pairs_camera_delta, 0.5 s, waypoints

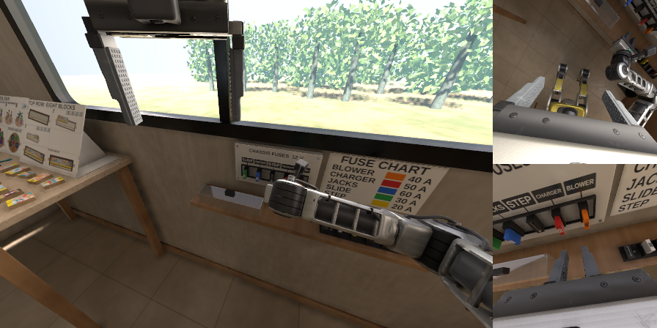R 129 106 512, 25 20 95, 94 17 -28, 26. L -73 -63 198, 0 86 51, 99 -6 11, 110. Base. Camera 458, 0 -86 -51

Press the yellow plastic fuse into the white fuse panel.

R: position x=+184 y=+53 z=-31 rotation rx=-31.9 ry=-5.3 rz=+9.7 | L: position x=+0 y=+0 z=+0 rotation rx=+0.0 ry=+0.0 rz=+0.0 | base forward=+0 left=+0 turn_left=+0.0
